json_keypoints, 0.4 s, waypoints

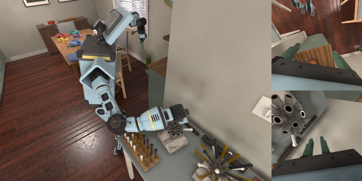R 515 -446 1049, 42 52 -74, -12 84 52, 24. L 341 291 1216, 0 0 -100, 0 100 0, 110. Base. Camera 215 -1002 1742, 2 77 -64, 100 -7 -6
{"right": {"points": [463.9, -507.9, 1137.8, 517.3, -464.0, 1037.4, 512.1, -427.2, 1060.1]}, "left": {"points": [340.3, 291.0, 1336.2, 340.4, 355.9, 1216.2, 340.7, 225.9, 1216.3]}, "base": [0.0, 0.0, 0.000]}

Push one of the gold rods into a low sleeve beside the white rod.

{"right": {"points": [359.8, -580.4, 1094.1, 445.2, -517.1, 1034.3, 428.0, -485.6, 1058.9]}, "left": {"points": [340.2, 290.8, 1336.3, 340.3, 355.7, 1216.2, 340.6, 225.7, 1216.3]}, "base": [0.1, 0.0, 0.000]}
